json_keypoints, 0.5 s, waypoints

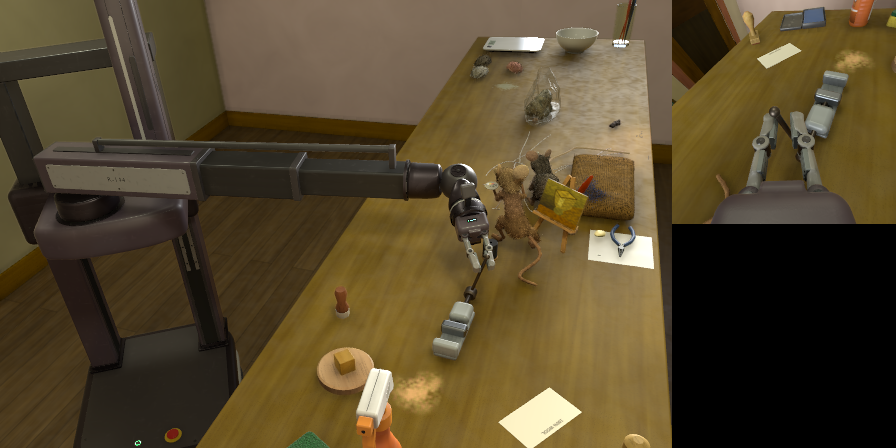R 608 768 87, 93 -12 -35, -17 -98 -10, 12. Camera 1404 389 735, -84 13 -53, 20 98 -8
{"arm": {"points": [496.0, 783.1, 129.1, 610.3, 784.3, 89.0, 604.9, 752.5, 85.7]}}

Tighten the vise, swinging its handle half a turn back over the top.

{"arm": {"points": [469.7, 744.3, 127.1, 586.3, 742.3, 93.8, 574.5, 716.1, 72.9]}}
